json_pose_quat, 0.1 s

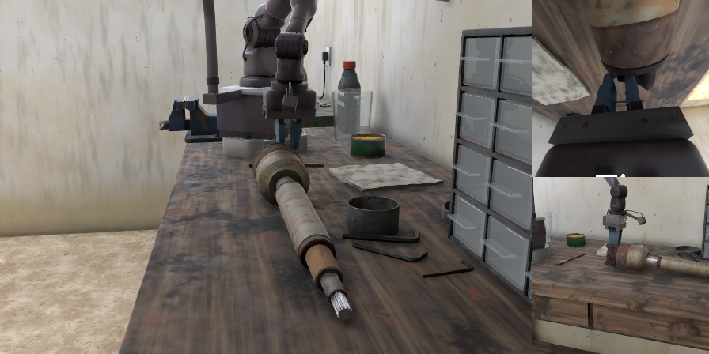R 223 -355 980, -8 5 -100, -83 -56 4, 16. Camera 626 -1290 1169, -42 87 -25, 90 43 -2
{"arm": {"position": [0.223, -0.355, 0.980], "rotation": [0.004, -0.882, 0.469, 0.045], "gripper": 0.016}}

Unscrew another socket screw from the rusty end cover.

{"arm": {"position": [0.222, -0.354, 0.979], "rotation": [0.000, -0.882, 0.469, 0.049]}}
